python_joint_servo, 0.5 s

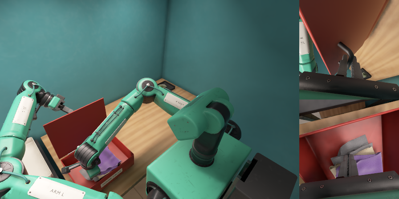R joints 110 -19 -105 87 97 -76 18, 436 243 52, 25 -4 -97, 97 -5 26, 2. L joints 108 37 -97 68 -29 102 -38, 615 189 268, -48 -58 -66, 81 0 -59, 10. Torso joints 543. Base. Camera -63 374 841, 56 -56 -61, -69 -72 3
right.servo_j([1.919, -0.338, -1.840, 1.515, 1.684, -1.318, 0.309])
right.gripper.move(0.002)
left.servo_j([1.878, 0.654, -1.699, 1.191, -0.507, 1.776, -0.668])
left.gripper.move(0.010)
torso.move(0.543)
base.move(0.000, 0.000, 0.000)

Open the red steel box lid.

right.servo_j([1.941, -0.355, -1.854, 1.524, 1.681, -1.310, 0.319])
right.gripper.move(0.003)
left.servo_j([1.876, 0.655, -1.700, 1.195, -0.508, 1.771, -0.666])
left.gripper.move(0.009)
